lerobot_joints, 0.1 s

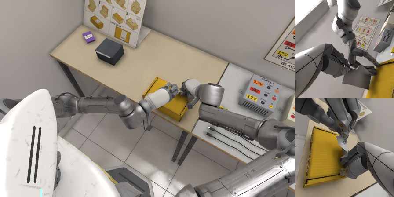R joints 82 53 -111 108 35 -18 56, 624 -89 886, 4 2 -100, 56 82 4, 11, tips 16 37 135, 24 64 136, 6 65 135, -11 65 131. L joints 24 23 -50 127 142 58 -151, 574 -32 977, 89 3 -46, -39 56 -73, 0, tips 18 -47 134, 26 -57 135, 7 -51 133, -11 -47 60. Torso joints 755. Base. Camera 122 -209 1751, 40 28 -88, 55 -84 -2
{"right_j1.pos": 81.5, "right_j2.pos": 53.0, "right_j3.pos": -111.1, "right_j4.pos": 108.2, "right_j5.pos": 35.1, "right_j6.pos": -18.4, "right_j7.pos": 56.5, "right_grip.pos": 11, "right_thumb_x.pos": 16.2, "right_thumb_y.pos": 36.8, "right_thumb_z.pos": 134.7, "right_index_x.pos": 24.4, "right_index_y.pos": 64.3, "right_index_z.pos": 135.8, "right_middle_x.pos": 6.1, "right_middle_y.pos": 64.6, "right_middle_z.pos": 135.4, "right_ring_x.pos": -11.2, "right_ring_y.pos": 65.1, "right_ring_z.pos": 131.3, "left_j1.pos": 24.3, "left_j2.pos": 23.3, "left_j3.pos": -50.1, "left_j4.pos": 127.1, "left_j5.pos": 142.2, "left_j6.pos": 57.6, "left_j7.pos": -151.5, "left_grip.pos": 0, "left_thumb_x.pos": 18.0, "left_thumb_y.pos": -47.0, "left_thumb_z.pos": 133.7, "left_index_x.pos": 25.6, "left_index_y.pos": -56.7, "left_index_z.pos": 134.7, "left_middle_x.pos": 6.6, "left_middle_y.pos": -51.5, "left_middle_z.pos": 133.4, "left_ring_x.pos": -10.9, "left_ring_y.pos": -46.8, "left_ring_z.pos": 60.2, "t1.pos": 755.2, "forward.pos": 0.0, "left.pos": 0.0, "turn_left.pos": 0.0}

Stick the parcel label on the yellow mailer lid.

{"right_j1.pos": 80.0, "right_j2.pos": 52.8, "right_j3.pos": -110.3, "right_j4.pos": 107.7, "right_j5.pos": 34.0, "right_j6.pos": -18.4, "right_j7.pos": 56.6, "right_grip.pos": 13, "right_thumb_x.pos": 16.2, "right_thumb_y.pos": 35.3, "right_thumb_z.pos": 135.0, "right_index_x.pos": 24.4, "right_index_y.pos": 64.5, "right_index_z.pos": 135.9, "right_middle_x.pos": 6.1, "right_middle_y.pos": 64.8, "right_middle_z.pos": 135.6, "right_ring_x.pos": -11.2, "right_ring_y.pos": 65.0, "right_ring_z.pos": 131.3, "left_j1.pos": 24.3, "left_j2.pos": 23.3, "left_j3.pos": -50.1, "left_j4.pos": 127.1, "left_j5.pos": 142.0, "left_j6.pos": 57.4, "left_j7.pos": -151.4, "left_grip.pos": 0, "left_thumb_x.pos": 13.5, "left_thumb_y.pos": -56.5, "left_thumb_z.pos": 130.2, "left_index_x.pos": 23.6, "left_index_y.pos": -50.2, "left_index_z.pos": 132.2, "left_middle_x.pos": 6.6, "left_middle_y.pos": -52.0, "left_middle_z.pos": 134.4, "left_ring_x.pos": -10.8, "left_ring_y.pos": -46.5, "left_ring_z.pos": 60.2, "t1.pos": 754.6, "forward.pos": 0.0, "left.pos": -0.1, "turn_left.pos": 0.0}
